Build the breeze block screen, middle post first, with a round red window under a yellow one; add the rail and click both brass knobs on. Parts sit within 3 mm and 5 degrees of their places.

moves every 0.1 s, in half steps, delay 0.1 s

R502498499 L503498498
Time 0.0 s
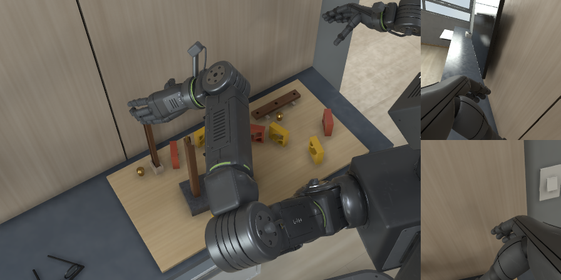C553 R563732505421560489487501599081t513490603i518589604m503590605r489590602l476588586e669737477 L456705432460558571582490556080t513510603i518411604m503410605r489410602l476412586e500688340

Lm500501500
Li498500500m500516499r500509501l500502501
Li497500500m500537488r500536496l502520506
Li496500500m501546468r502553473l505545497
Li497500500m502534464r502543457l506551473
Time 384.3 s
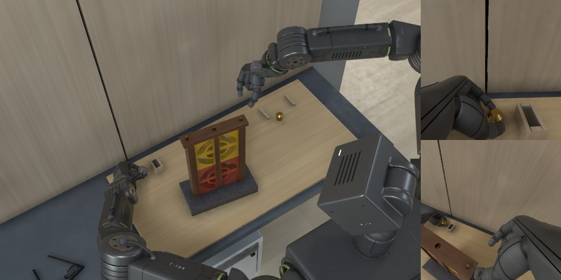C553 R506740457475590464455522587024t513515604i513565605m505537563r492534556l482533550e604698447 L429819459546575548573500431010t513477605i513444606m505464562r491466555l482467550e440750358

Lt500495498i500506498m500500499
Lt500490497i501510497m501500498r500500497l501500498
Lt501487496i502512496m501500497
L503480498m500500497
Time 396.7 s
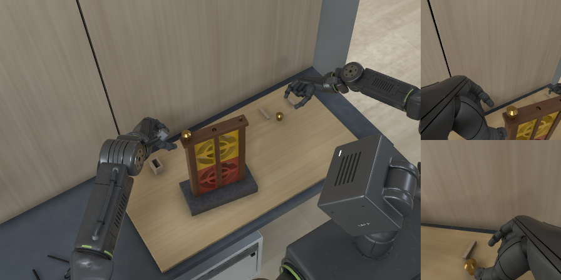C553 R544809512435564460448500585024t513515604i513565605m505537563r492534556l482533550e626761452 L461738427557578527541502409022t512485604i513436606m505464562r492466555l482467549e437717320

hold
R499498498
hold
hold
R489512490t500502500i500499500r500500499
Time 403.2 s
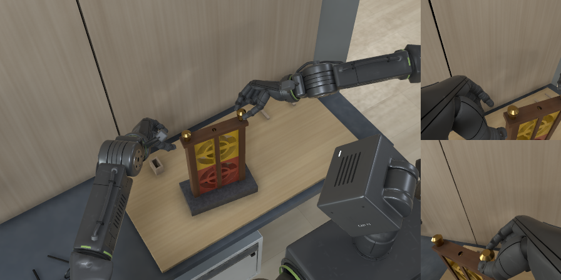C553 R503745450435563459448502585009t512525604i513555605m505538553r491536547l482535543e620717454 L460738427557578527541502409022t512485604i513436606m505464562r492466555l482467549e437716319

Rt500499500i500501500
R502502499t500498500i500502500
R502482499t500498500i500502500
R503466498t500494500i500505500m500500501r500499501l500500501e498480494
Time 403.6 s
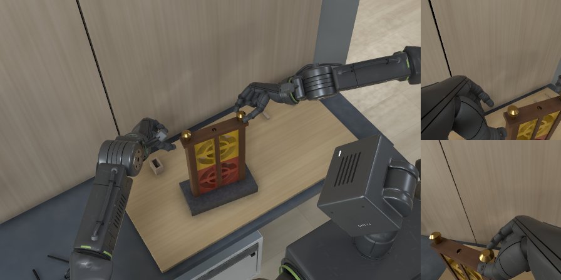C553 R503747451435563459448502585013t512522604i513558605m505538553r491536547l482535543e620718454 L460738427557578527541502409022t512485604i513436606m505464562r492466555l482467549e437716319

R509466492i500503500m500499504r500499504e505480492
R514478481t501496500i500502500m500500505r500499503l500499503e510486493
R517490475t501499500m500500505r500499506l501497504
R519496474m500500505r500499504l501499505
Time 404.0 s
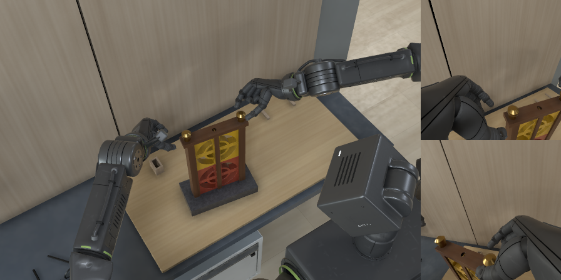C553 R505742449435563459448502585020t512517604i513561605m505537557r491535551l481534545e621716453 L460738427557578527541502409022t512485604i513436606m505464562r492466555l482467549e437716319

R514502481m500499504r500499504
R508508490m500500502r500500502l500500502
R502512496m500500501l500500501
R501514497l500500501
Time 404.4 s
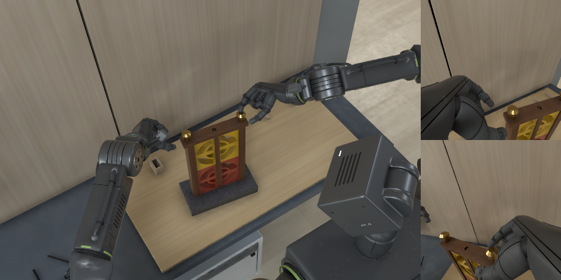C553 R506743446435563459448502585019t513517604i513561605m505537562r492534555l482533549e623716452 L461738427557578527541502409022t512485604i513436606m505464562r492466555l482467549e437716319

R503518498
R503522498
R501528497
R499532498i498500500
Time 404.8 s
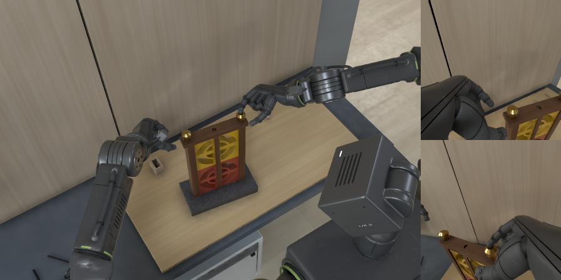C553 R507744446434563459448500585019t513517604i515562605m505537562r492534555l482533550e623717453 L461738426557578527541502409022t512485604i513436606m505464562r492466555l482467549e437716319

R500530500i496500500
hold
Ri494500500
Ri493500500
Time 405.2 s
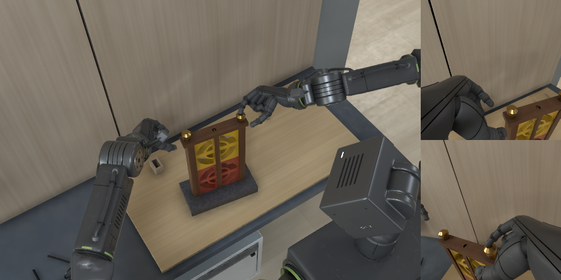C553 R507745446433562460448498585020t513517604i517562605m505537562r492534555l482533550e623719453 L461738426557578527541502409022t512485604i513436606m505464562r492466555l482467549e437716320

hold
Ri492500500
R497520499
R497508499i491499500
R497496499
R497486499i492499499e492478495
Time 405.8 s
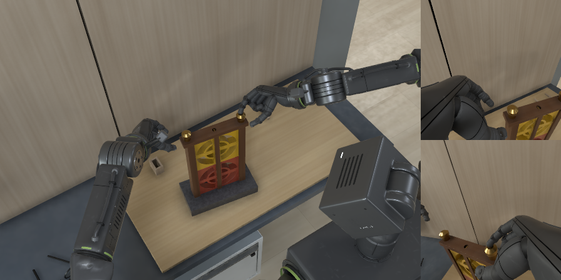C553 R507744446433562460448499585020t513517604i514562606m505537562r492534555l482533550e623718453 L461738426557578527541502409022t512485604i513436606m505464562r492466555l482467549e437716320

R496486505
R494490513
R490492521i498500500
R486498523i501500500
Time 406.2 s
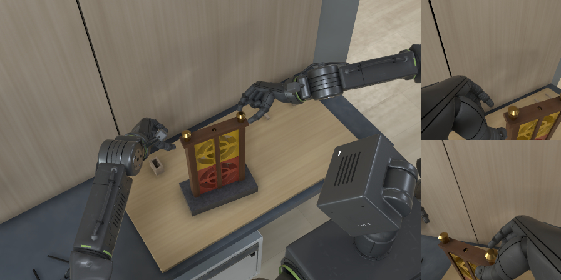C553 R506743448435563459448502585020t513517604i512562605m505537562r492534555l482533550e622716452 L460738427557578527541502409022t512485604i513436606m505464562r492466555l482467549e437716319

R489508519
R493520512
R498526504t500505500i500494500
R502526499i500495500
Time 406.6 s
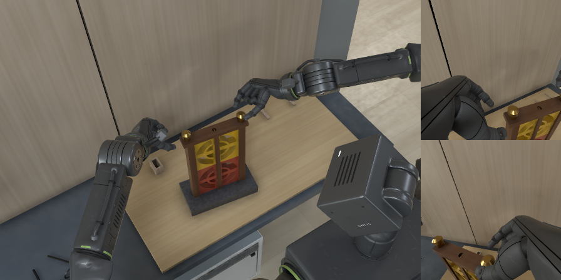C553 R504744451435563458448502585019t513517604i512562605m505537562r492534555l482533550e620716453 L460738427557578527541502409022t512485604i513436606m505464562r492466555l482467549e437716319

R503520498t500505500i500494500
Rt500504500i500494500
Rt500499500i501494500
Rt500501499i501497499
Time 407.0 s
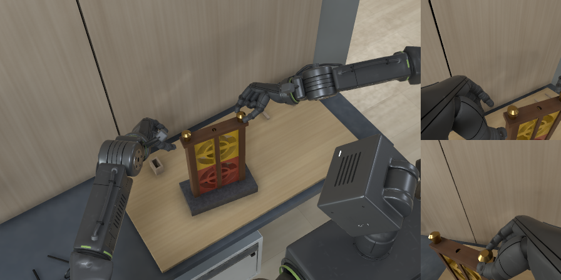C553 R504747451435563459448502585012t513522605i512555606m505537562r492534555l482533550e620718454 L461738427557578527541502409022t512485604i513436606m505464562r492466555l482467549e437716319

R502498499t500504499i501496499m500500499r500500499l500500499
R501494497t500505499m500500498r500500498l500500498
R501492497i500497499m500500497r500500497
Rl501500498
hold
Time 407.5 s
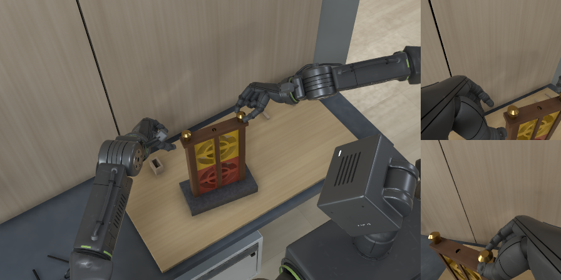C553 R503747451435563459448502585011t512522604i513554606m506537560r492534554l482533548e620718454 L461738427557578527541502409022t512485604i513436606m505464562r492466555l482467549e437716319

Rt502504499m500500499r500501499
hold
hold
Rt501502500i500498500 L486476490t500505500i500495499
Rt499500500i500499500r500499500 L470454484t500507500i500494499
